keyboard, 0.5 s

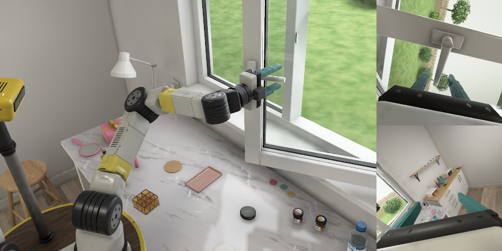R -492 570 321, 96 23 -15, -22 32 -92, 110. L 228 534 1081, 77 0 64, 0 -100 0, 55. Camera 1906, -5 54 84, 100 10 0

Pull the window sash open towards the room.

L> a42 s52 e5 z35
